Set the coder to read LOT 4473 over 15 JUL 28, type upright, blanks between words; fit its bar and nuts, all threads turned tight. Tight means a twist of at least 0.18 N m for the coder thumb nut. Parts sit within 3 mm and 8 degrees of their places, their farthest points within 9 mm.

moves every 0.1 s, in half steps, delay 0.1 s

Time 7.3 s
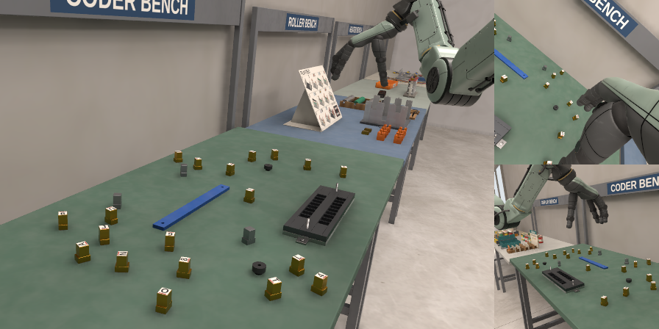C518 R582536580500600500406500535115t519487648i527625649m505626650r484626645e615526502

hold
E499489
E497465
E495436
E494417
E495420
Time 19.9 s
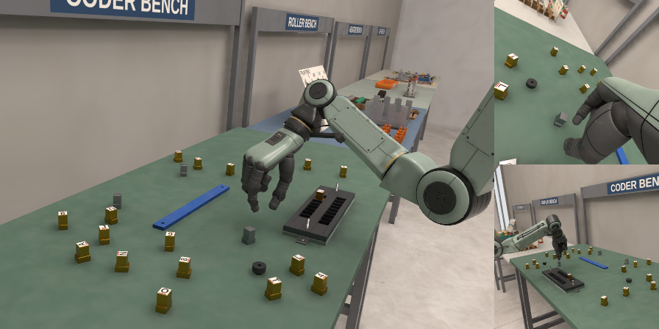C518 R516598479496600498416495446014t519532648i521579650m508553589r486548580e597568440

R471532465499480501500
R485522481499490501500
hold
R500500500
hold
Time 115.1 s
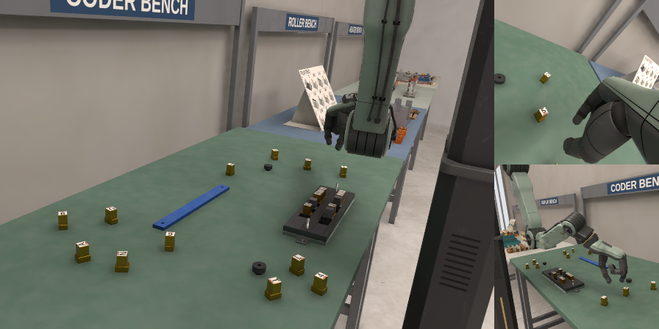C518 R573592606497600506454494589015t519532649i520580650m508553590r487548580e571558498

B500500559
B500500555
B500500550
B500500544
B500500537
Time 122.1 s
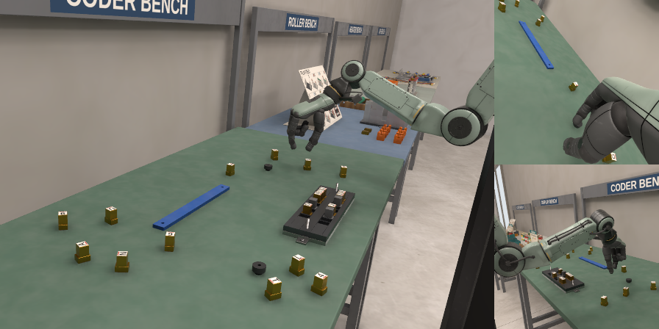C518 R550592592494600499401494490015t519532649i520580650m508553590r487548580e649557549

B499499473
R499500497 B499499481
B499498490
R499500497
hold
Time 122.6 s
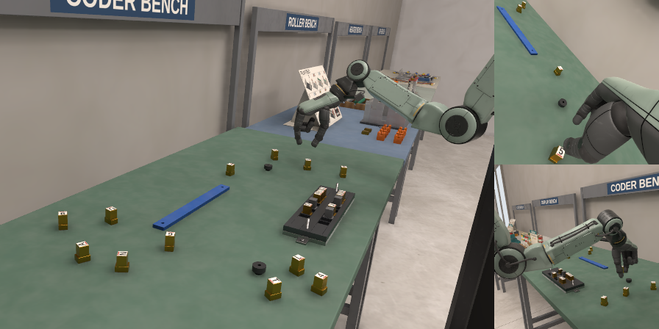C518 R556592605494600500400494500015t519532649i520580650m508553590r487548580e650557553

hold
hold
R510522509500504500500 B500500500
R518542518500508500500
R518548516500506500500
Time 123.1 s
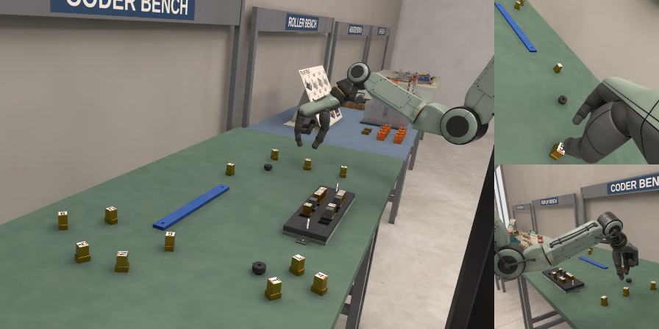C518 R557595606494600500400494502015t519532649i520580650m508553590r487548580e651558552

R513540512500504500500
R508524507
R504508501500502500500
hold
R500498500
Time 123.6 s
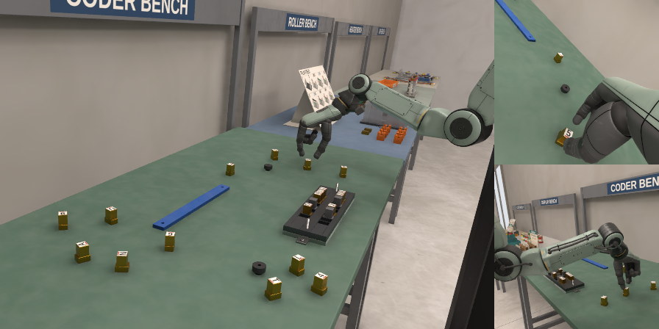C518 R559602609494600500400494505015t519532649i520580650m508553590r487548580e653559551

hold
hold
hold
R500498500
hold
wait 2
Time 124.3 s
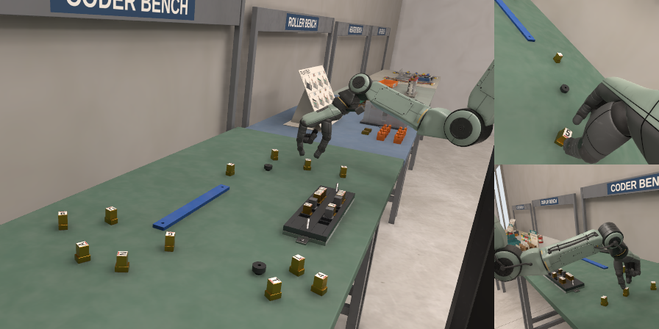C518 R559602609494600500400494505015t519532649i520580650m508553590r487548580e653559552

R498518499500498500500t500504500i500496500
R499536498t500506500i500495500
R499534498500498500500i500495500
R500522500t500501500i500499500
R500510500t500505499i501494499m500500499r500500499
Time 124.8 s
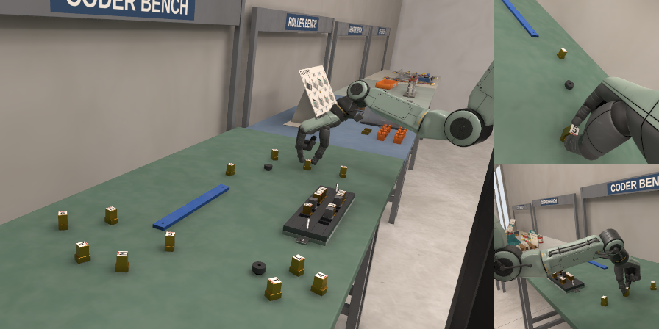C518 R559609609494600500400494504007t520538649i521575650m508553590r487548580e653559551

R500504500t501511497i502489497m500500496r500500496
Rt502517495i503484495
Rm500500496r500500496
R500498500i502486495m500500496r500500497
R500492500m500500496r500500497
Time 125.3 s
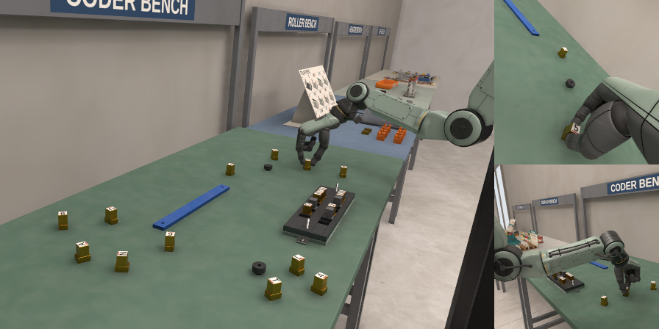C518 R559609609494600500400494504003t520540648i522572650m508553585r487549575e653559551

R500478500m500500496r500501497
R501462498i502487496m500500496r500501497
R501444490500502500500
R499438475t502513496i502488496m500500497r500501497
R500454439500506500500m500501497r500501497
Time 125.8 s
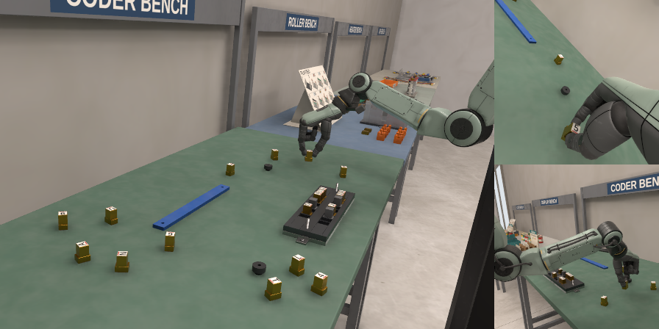C518 R559599607494600500400494505003t520541648i522572650m508553579r487550571e653559551

R498476405500510500500t501512496
R498492384500512500500i501488496m500501498r500501498
R498496378500512500500
R498500376498512499500
R498500378498512499500t502514496i502487496
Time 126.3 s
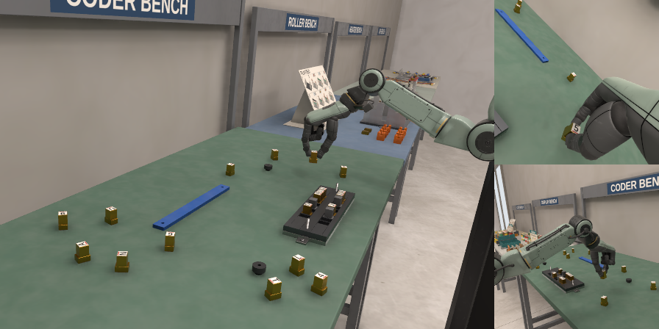C518 R558594579494600502401494515004t519540648i521572650m508554576r486551567e662563537

R497500380498512499500
R496500384499512502500
R497500386499512502500
R499500389498512499500t502512496i502488496
R497500388498510499500
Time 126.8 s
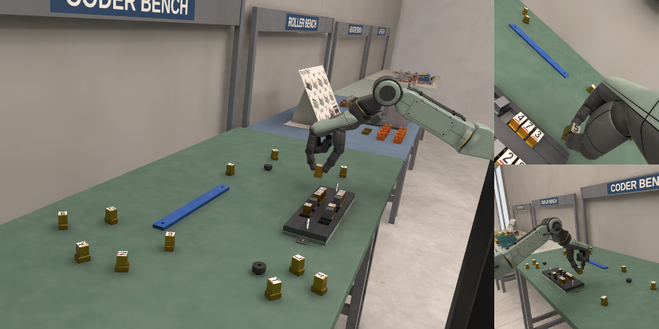C518 R558594546494600502404493527003t519541648i521572650m508554576r487551567e672564528

R497500388498510499500
R497500388498512499500
R497500388498512499500t502514496i502487496
R497500394498510499500
R498500405498508499500
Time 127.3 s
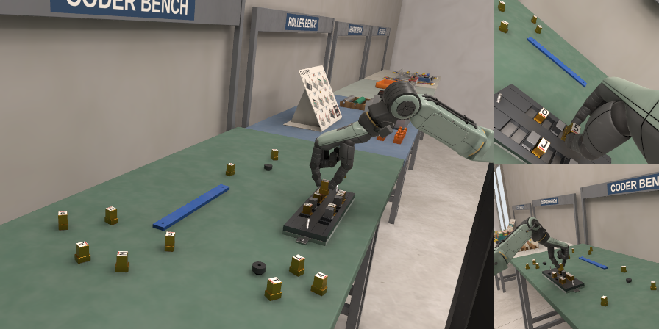C518 R557594515494600503407494537003t520540648i521572650m508554576r487551567e671564526

R498504424498508499500
R499512443498506499500
R500514465
R500508485
Rt502512497
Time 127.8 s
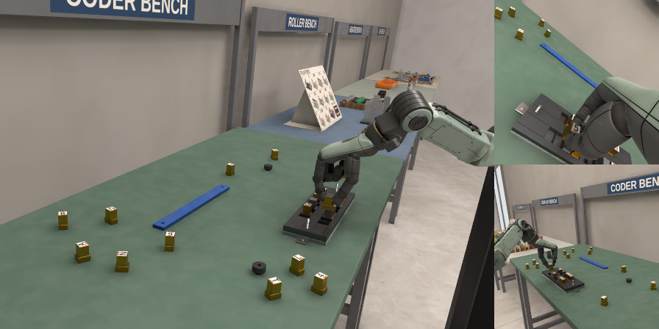C518 R557597499495600503410494542003t520541648i521572650m508554576r487551567e665564522

hold
hold
R501512502498504501500i502489497
R503524503497506503500t502511497i502490497
R503528503t501510497i501490497
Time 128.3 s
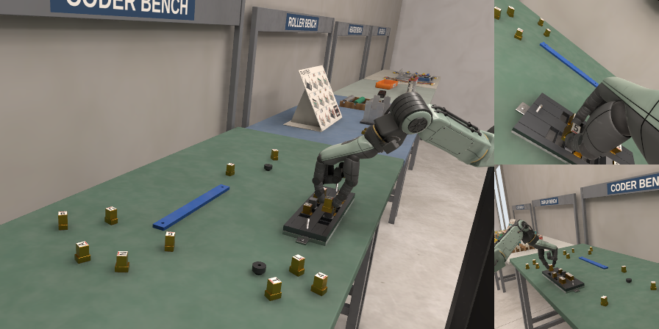C518 R557599499494600502410494544004t520540648i522572650m508554575r487551567e665564522

R502524501t501509497i501491497
R500520500t501508498i501492498
R500518500t501506498i501494498
R500516500t500502500i500498500
R500514500t501500500i499500500
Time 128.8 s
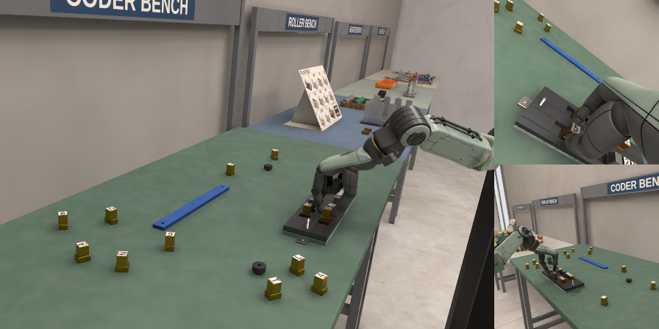C518 R557605499493600501411493545004t520540648i521572650m508554575r487551567e667564523

Rt500499500i500501500
hold
R500502500t500501500
hold
Ri500499500
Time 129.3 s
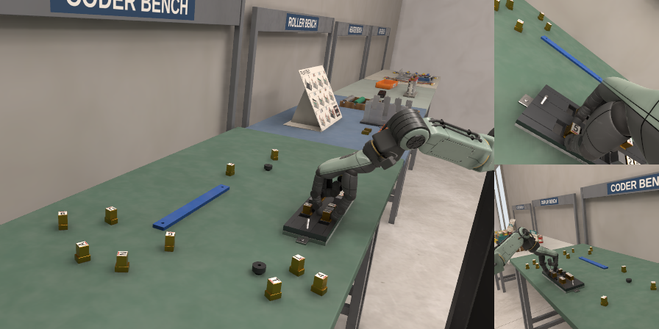C518 R557606499493600501411493545007t520538649i521574650m508554575r487551567e668564523

Rt500499500i500500499
R500500500t500495499i499504499m500500501r500500501
Rt500493499i499506499m500500502r500498506
R500498500i499506500m500498508
R500496500t500498501i500502501m500499505r500499506
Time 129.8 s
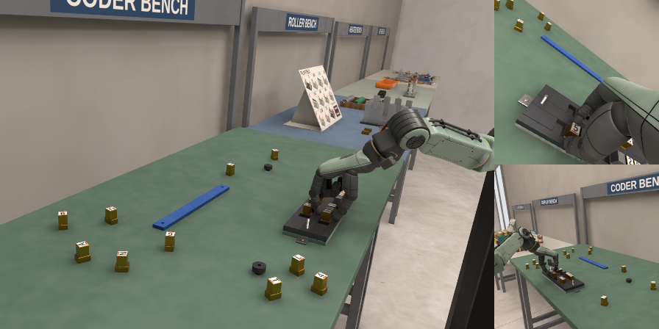C518 R557607499493600501411494545014t520533648i520579649m509554577r487550571e668564523

R500488500i500500501m499499508r500499507
R501480502500498500500m499500506
R505466518505490497500m500500506r500499504
R512456537507480496500
R518468558509468497500m500500502r500500501
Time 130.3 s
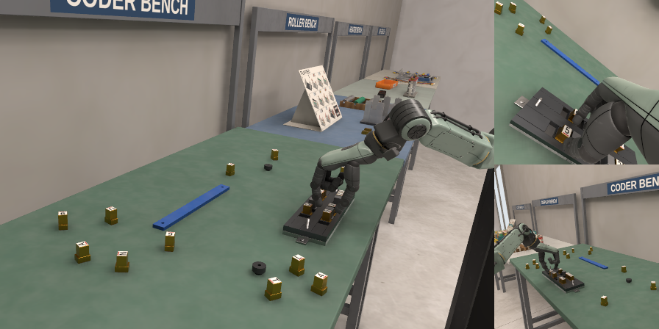C518 R558599503495600504407494537014t520533649i520580650m508552588r487548579e669564524

R522488572514458496500
R523498574516456496500
R524500572515458498500m500500501
R523500570515460500500
R521500567514460502500
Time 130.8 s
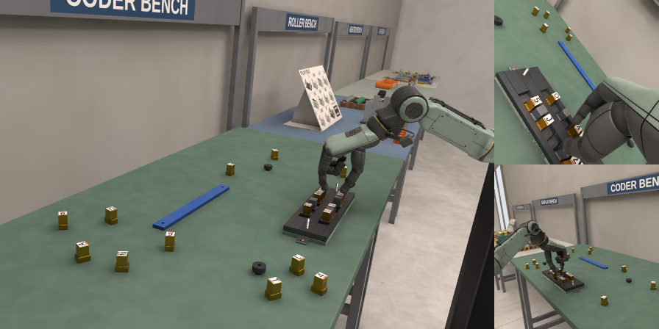C518 R564597521494599513400494501014t520533649i520580650m508552589r487548580e679564528

R521502567514462502500
R523502568514462502500
R522500565516464503500
R521500563515464505500
R522502563513462504500
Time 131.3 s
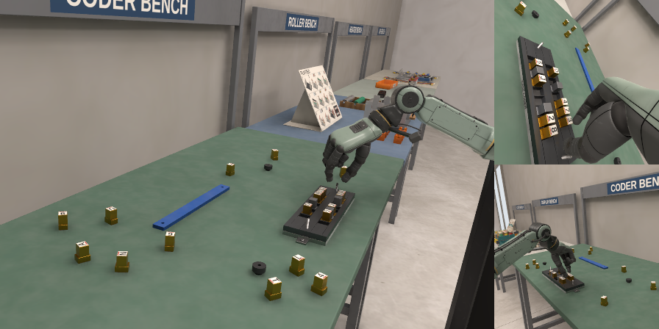C518 R569597540484596522407493464014t520533649i520580650m508552590r487548580e686564526

R524502566511462505500
R522502565511464505500
R521502567513464506500
R525502570512460508500
R525502575512458510500
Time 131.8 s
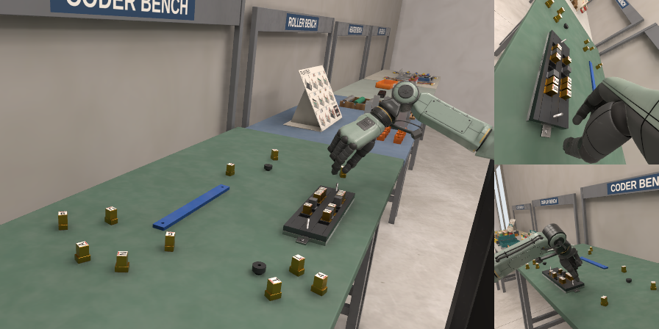C518 R576597561467591524429492430014t520533649i520580650m508552590r487548580e682564524

R525502581512456510500
R528502586511454512500
R529504590509452513500
R530504595509450513500
R527504590507452512500
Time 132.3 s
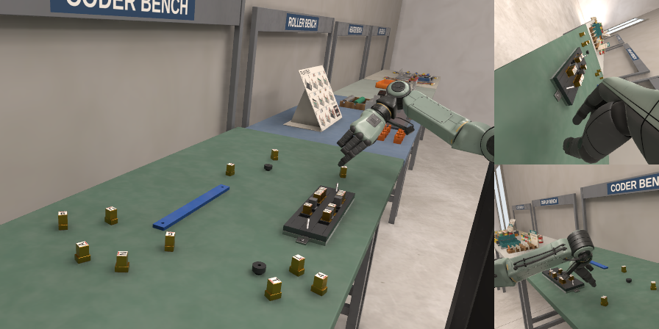C518 R582598581448584514463492407014t520533649i520580650m508552590r487548580e672564534

R524506578505458510500
R517516560504468507500
R512530541503478505500
R506526521502488501500
R502510507
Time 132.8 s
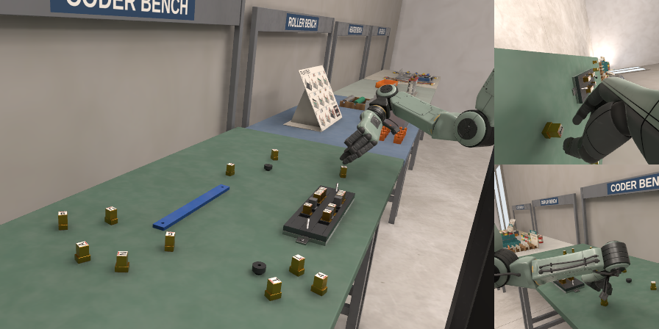C518 R587602598437578498495493400014t520533649i520580650m508552590r487548580e662560554

R500502500
hold
hold
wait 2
R501502498
hold
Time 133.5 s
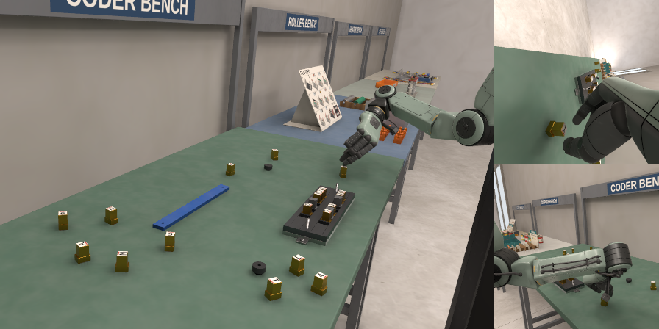C518 R587603598438579498495494400014t520533649i520580650m508552590r487548580e661559556

hold
hold
R498516499t500504500i500497500
R496532499t500506500i501494500
R498530499t500506500
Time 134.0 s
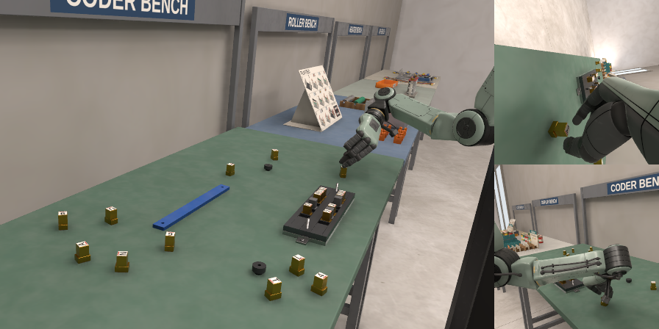C518 R587605598438579498495494400011t520534649i521578650m508552590r487548580e661559555

R500520500t500501500i500498500
R500510500t500506499i500495499m500500499r500500499
Rt500511497i501489497m500500496r500500497
Rt501517495i502483495r500500496
Rt501514495i502486495m500500496
